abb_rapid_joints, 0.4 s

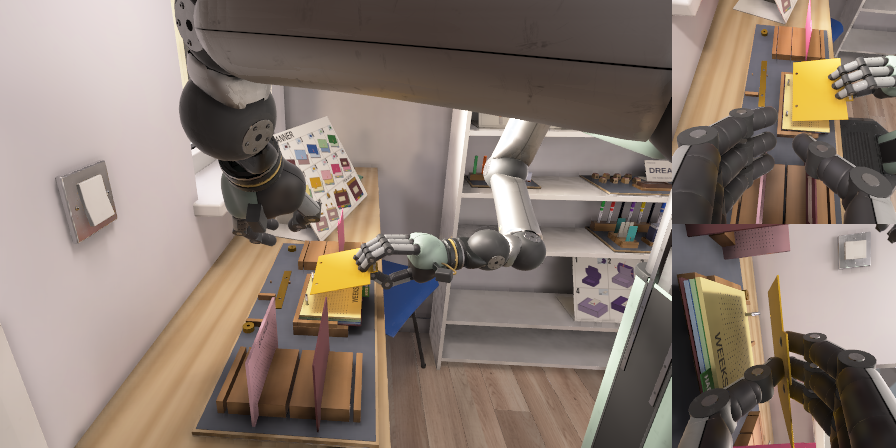R joints 10 24 -86 102 72 -11 16, 467 -13 103, 98 21 -6, 7 -2 100, 0, tips 0 -7 144, 23 6 146, 0 6 146, -23 5 147. L joints 74 48 -71 87 -69 25 130, 582 141 246, -1 -71 -71, -100 1 0, 13, tips 0 16 145, 23 -14 146, 0 -14 146, -23 -14 147. Torso joints 861. Base. Camera 473 642 455, 7 -92 -38, -100 -7 0
T_ROB_R: MoveAbsJ [9.8,24.2,-86.3,102.3,71.6,-10.9,16.0], vmax, fine, tool0;
T_ROB_R: g_MoveTo 0.0;
T_ROB_R: Set_thumb [0.0,-6.8,143.8];
T_ROB_R: Set_index [23.0,6.2,146.0];
T_ROB_R: Set_middle [0.0,5.7,145.9];
T_ROB_R: Set_ring [-23.0,4.9,146.6];
T_ROB_L: MoveAbsJ [73.9,48.4,-70.8,86.6,-68.9,25.1,130.0], vmax, fine, tool0;
T_ROB_L: g_MoveTo 12.7;
T_ROB_L: Set_thumb [0.0,16.4,144.8];
T_ROB_L: Set_index [23.0,-14.2,146.2];
T_ROB_L: Set_middle [0.0,-14.0,146.2];
T_ROB_L: Set_ring [-23.0,-14.5,146.5];
Set_torso [861.0];
Set_base [0.0,0.0,0.0];

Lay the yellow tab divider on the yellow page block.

T_ROB_R: MoveAbsJ [8.0,22.2,-85.0,98.6,72.1,-6.6,15.6], vmax, fine, tool0;
T_ROB_R: Set_thumb [0.0,20.8,126.1];
T_ROB_R: Set_index [23.0,-9.7,137.9];
T_ROB_R: Set_middle [0.0,-8.7,138.4];
T_ROB_R: Set_ring [-23.0,-13.5,137.1];
T_ROB_L: g_MoveTo 13.2;
T_ROB_L: Set_thumb [0.0,16.4,144.9];
T_ROB_L: Set_index [23.0,-14.2,146.0];
T_ROB_L: Set_middle [0.0,-14.0,146.1];
T_ROB_L: Set_ring [-23.0,-14.8,146.5];
Set_base [0.0,0.1,0.0];
